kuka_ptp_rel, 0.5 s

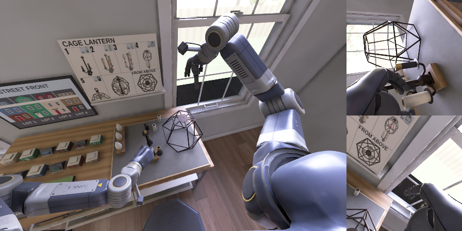R joints 46 89 -53 90 64 -97 34, 554 -241 414, 0 0 -100, 100 0 0, 96, tips 15 -12 123, 24 105 124, 6 106 125, -10 40 66, -21 39 59. L joints 42 64 -131 124 -17 -67 31, 399 57 135, 71 25 -66, -33 94 0, 37, tips 15 -21 125, 23 -73 126, 7 -73 126, -10 -42 63, -22 -40 57. Torso joints 641. Base. Camera 110 -23 702, 65 -19 -74, -28 -96 0

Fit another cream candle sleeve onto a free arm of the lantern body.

L: PTP_REL {A1 4.01, A2 6.14, A3 4.04, A4 11.87, A5 9.22, A6 -3.80, A7 -2.82}
L: GRIP(40.6)
L: SET_thumb({thumb_x -0.2, thumb_y 1.1, thumb_z 0.0})
L: SET_index({index_x 0.0, index_y -1.9, index_z 0.0})
L: SET_middle({middle_x 0.1, middle_y -1.5, middle_z 0.0})
L: SET_ring({ring_x 0.0, ring_y 0.6, ring_z 1.2})
L: SET_little({little_x 1.1, little_y 0.5, little_z 1.6})
